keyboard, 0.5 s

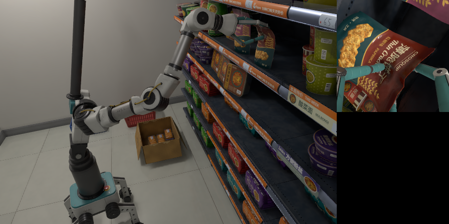R 368 271 1051, 93 30 20, 29 -96 6, 33, tips 0 -26 199, 19 10 199, -19 10 199. Base. Camera 1614, -6 51 86, 99 12 0

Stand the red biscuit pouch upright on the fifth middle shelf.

> x28 thumb 0 16 -2 index -15 -8 -4 middle 16 -8 -4
